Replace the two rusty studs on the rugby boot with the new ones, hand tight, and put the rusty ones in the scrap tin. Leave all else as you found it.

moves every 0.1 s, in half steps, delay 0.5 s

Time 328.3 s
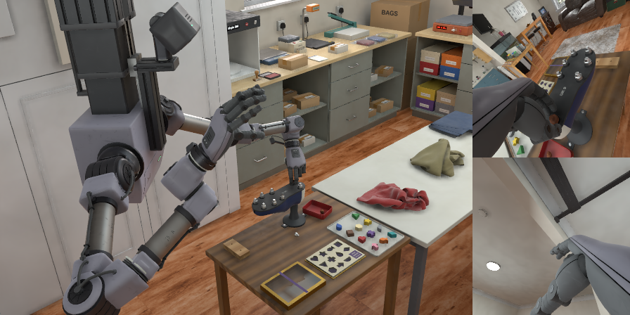C527 R507602494595491529498403477096t515488623i526605624m505606625r484606622l460602603e417675434 L544762693499600500490500600018t515470624i522437625m505437626r489460566l473462559e481694675

Lt501489497i500503498m500503497r500500499
L500502503t502483495i500506497m500506496r500500497l500500497
L500502503500486500500t501485496m500506497
L501500502502460499500r500500497
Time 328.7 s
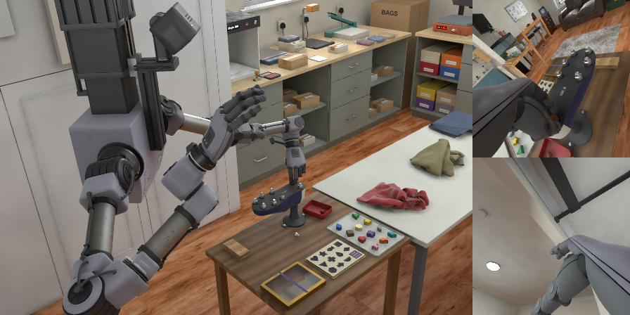C527 R507602494595491529498403477096t515488623i526605624m505606625r484606622l460602603e417675434 L544762693499600500490500600013t515470625i521442626m505442626r489460566l473462559e481694675

L500500500502434499500i499508497m500507497r500500497l500500498
L500500500502410499500t501486496i499509497m500508497l500500498
L500500500499392498500t502484495i499510497m500509497r500500497l500500498
L500500500497390497500t502483494m500509496l500499498
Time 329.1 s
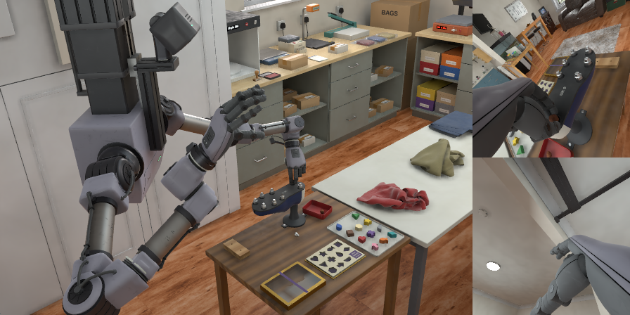C527 R508602494595491529498403477096t515488623i526605624m505606625r484606622l460602603e417675434 L544762693499600500487500599010t515467624i521442625m505442625r489460564l473462557e480695675

L499500498497392497500i499510496r500499497l500499498
L500502497499396498500l500499498
L502502499500396497500
L502500499502394499500r500499498l500499499
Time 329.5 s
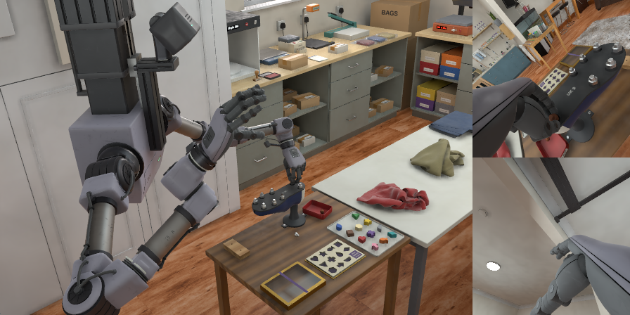C527 R507602494595491530498403477096t515488623i526605624m505606625r484606622l460602603e417675434 L544762693499600501434498575010t515467624i521442625m505442625r489460560l473462554e455704687

L502500499502388499500
L502500499502382499500
L500500500502376499500
L501500502500378500500
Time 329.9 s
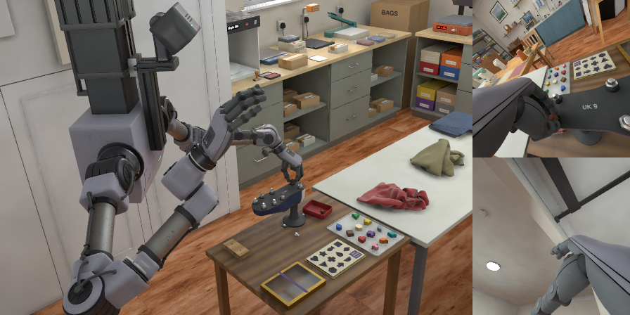C527 R508602494595491529498403477096t515488623i526605624m505606625r484606622l460602603e418675434 L544762693499600500402499518009t515467624i521442625m505442625r488459558l473461552e440710687

L500500500501378502500
L500500500503378503500
L502500499503378503500
L500500500501376502500
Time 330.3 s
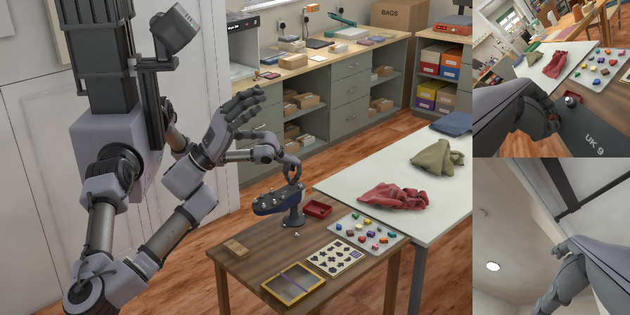C527 R507602494595491529498403477096t515488623i526605624m505606625r484606622l460602603e417675434 L544762693500600499426499433009t515467624i521442625m505442625r488458556l472460552e444722670

L500500500501376502500
L500500500501386502500
L500500500500402503500
L499500498500418503500
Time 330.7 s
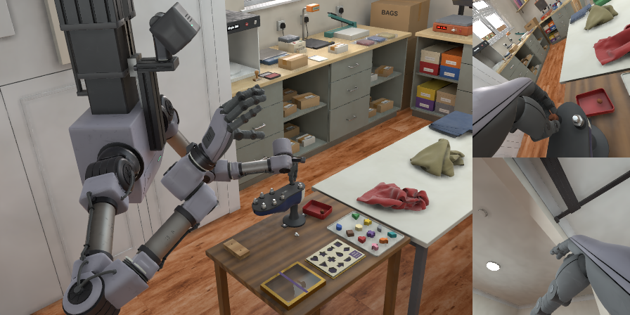C527 R507602494595491529497403477096t515488623i526605624m505606625r484606622l460602603e417675434 L544762694500600499490499400009t515467624i521442625m505442625r488458556l472460551e464721653

L499498498501450502500
L499496498
L499494498500502500500
L500490500498510501500
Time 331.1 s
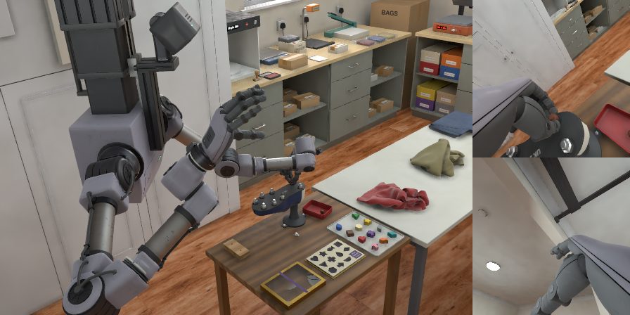C527 R507602494595491529497403477096t515488623i526605624m505606625r484606622l460602603e417675434 L545762694501600499573499432009t515467624i521442625m505442625r488458556l472460551e487705648

L500486500498518501500
L500482500500524500500
L499478498500530500500
L500476500500530500500
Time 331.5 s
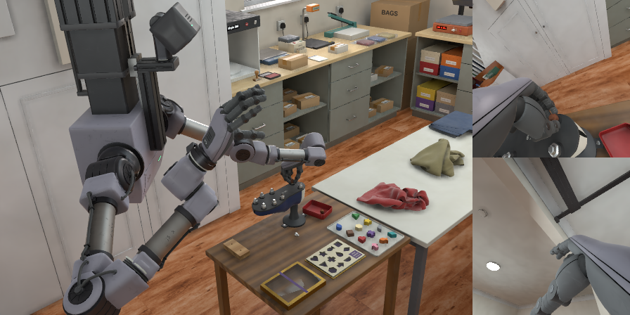C527 R507602494595491529498403477096t515488623i526605624m505606625r484606622l460602603e417675434 L544761694500600500586500448009t515467624i521442625m505442625r488458556l472460551e493698648

L500482500500520500500
hold
L500500500
hold
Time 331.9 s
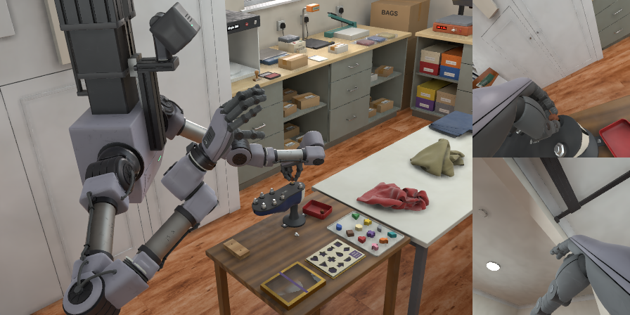C527 R507602494595491529498403477096t515488623i526605624m505606625r484606622l460602603e417675434 L544757694500600500576500435009t515467624i521442625m505442625r488458556l472460551e487704649

L501498502500502500500
L500490503500516500500
L495480509500532500500
L482474532498546504500
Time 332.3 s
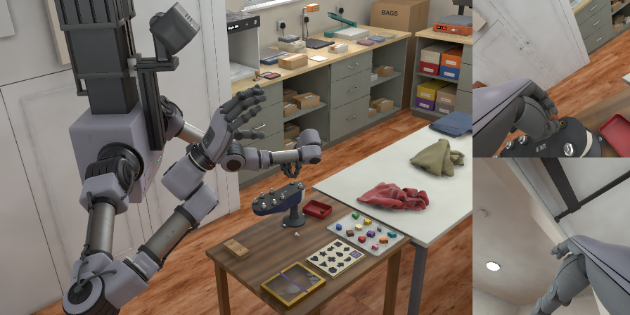C527 R507602494595491529498403477096t515488623i526605624m505606625r484606622l460602603e417675434 L544755694500600500570500429009t515467624i521442625m505442625r488458556l472460551e485707649

L472476554498552510500
L470476558499548511500
L474480544499540508500
L486488524499524506500
